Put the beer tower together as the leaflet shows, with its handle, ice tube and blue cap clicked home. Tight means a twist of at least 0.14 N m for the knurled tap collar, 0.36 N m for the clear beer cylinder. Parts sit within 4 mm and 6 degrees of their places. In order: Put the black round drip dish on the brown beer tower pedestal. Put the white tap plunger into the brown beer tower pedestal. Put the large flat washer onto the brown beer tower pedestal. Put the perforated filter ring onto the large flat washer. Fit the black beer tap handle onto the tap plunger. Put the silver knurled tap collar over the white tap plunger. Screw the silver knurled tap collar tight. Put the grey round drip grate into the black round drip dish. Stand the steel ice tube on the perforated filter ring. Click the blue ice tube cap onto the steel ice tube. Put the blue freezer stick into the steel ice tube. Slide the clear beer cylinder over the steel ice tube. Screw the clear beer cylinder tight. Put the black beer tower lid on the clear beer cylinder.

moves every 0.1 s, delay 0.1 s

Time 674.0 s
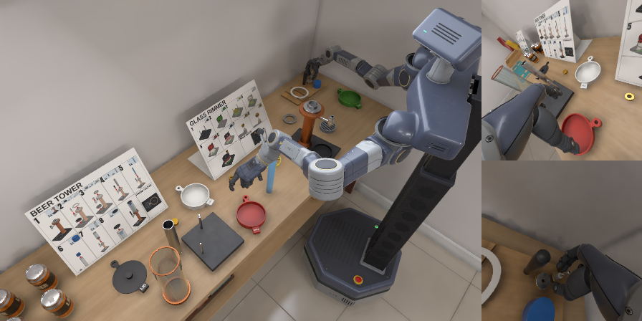C549 R605785668499600500450500586028t515525624i523568626m507568625r490540566l479539560e661727581 L506753444500600500594500534096t515513623i524395625m507394625r490459566l478461559e558671385

Rt500505500i500494500m500495500
Rt500505500i500494500m500495500
Rt500504500i500494500m500495500
Rt500504500i500494500m500495500
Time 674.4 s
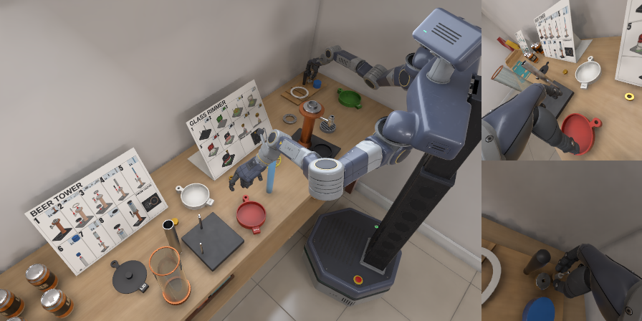C549 R605785668499600500450500586015t515531624i523560626m506562625r490540566l479539560e661727581 L506753444500600500594500534096t515513623i524395625m507394625r490459566l478461559e558671385

Rt500505500i500493499m500495500
Rt500505500i500493499m500495500
Rt500503500m500495500
Ri500499500m500499500
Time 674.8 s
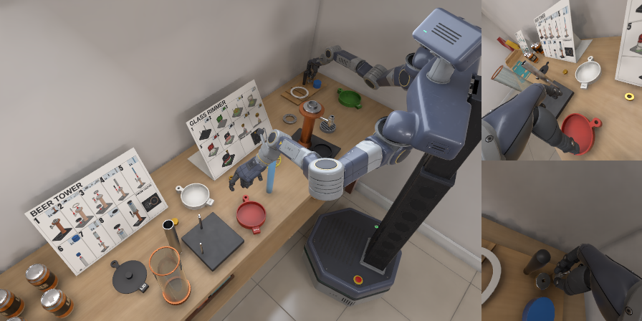C549 R605785668499600500450500586006t515535625i524554626m507557626r490540566l479539560e661727581 L506753444500600500594500534096t515513623i524395625m507394625r490459566l478461559e558671385

Rt501507498i499498499m500498499r500500499l500500499
Rt501509497r500500497l501500497
Rt501510497i499496498m499496498
Rr500500497
